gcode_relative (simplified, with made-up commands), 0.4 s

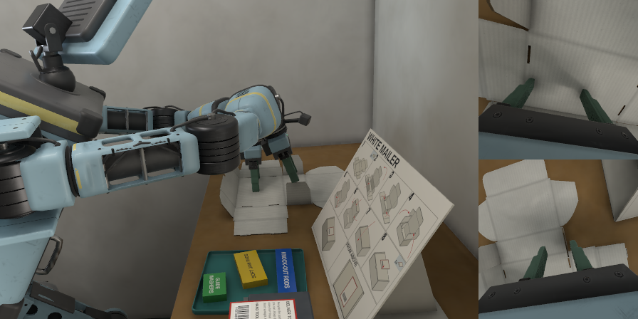R 658 13 87, 32 -8 -94, -33 -94 -3, 45. L 602 175 15, 1 0 -100, -34 -94 0, 90. Base. Camera 271 -930 497, 24 91 -33, 96 -28 -9

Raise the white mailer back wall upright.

T1 G91 G1 X4.6 Y-17.6 Z-24.6 A-2.0 B-0.5 C-0.4 S22.5
T2 G91 G1 X0.0 Y0.0 Z0.0 A0.0 B0.0 C0.0 S90.0
